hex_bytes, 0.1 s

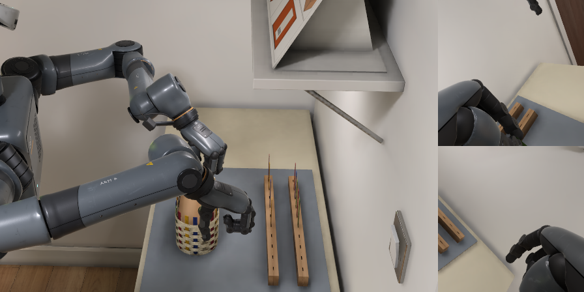R 22 829 984, 0 100 0, 99 0 17, 45, tips 17 5 123, 27 88 125, 6 44 74, -13 40 67. L -24 893 1247, 3 100 -9, -88 7 47, 0, tips 16 -40 123, 24 -50 124, 6 -45 64, -14 -42 56. Base. Camera 1134, 0 54 84, 100 0 0

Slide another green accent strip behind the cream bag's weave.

80080080080080080088A8008008008008008008008008008008008008088038237F57F6800FF6800800800800800800800800800800800800800800800
